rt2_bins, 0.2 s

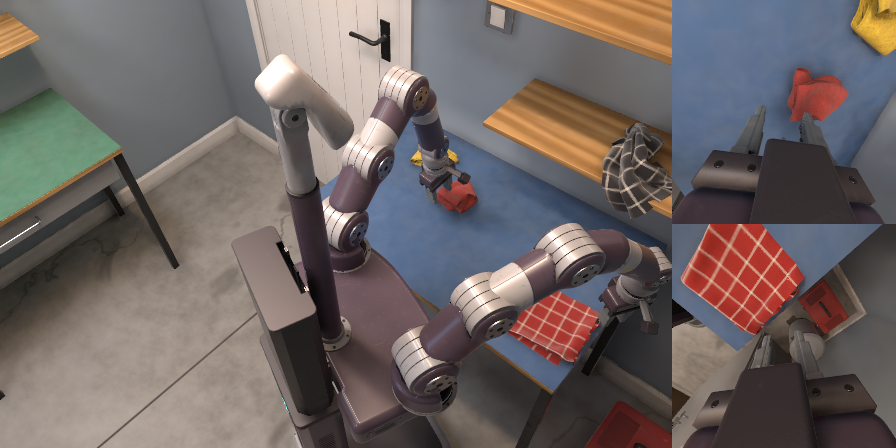R 544 -208 902, 1 9 -100, 98 -18 0, 30. L 433 347 860, 19 8 -98, 95 25 21, 50. Base. Camera -210 -591 2066, 21 62 -76, 90 -42 -9

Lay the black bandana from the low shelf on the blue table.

0 126 127 130 131 127 128 160 130 124 134 131 130 114 119 128 128 128
